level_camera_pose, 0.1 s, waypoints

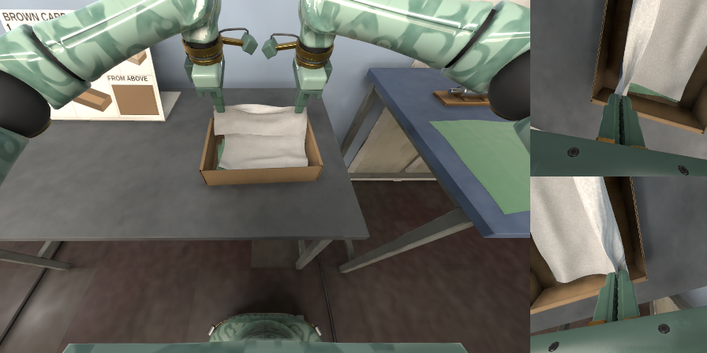R 88 270 417, -3 98 18, -6 -18 98, 2. L -113 260 405, -1 98 18, 4 18 -98, 2. Base. Head 0 54. Camera 399, 0 81 58, 100 0 0
R522567354497598518494482598002 L472565351499598518504518402002 B500500500 E500500

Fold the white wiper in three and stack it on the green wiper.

R522569356497598518494482598000 L472567353499599517504517401000 E498500
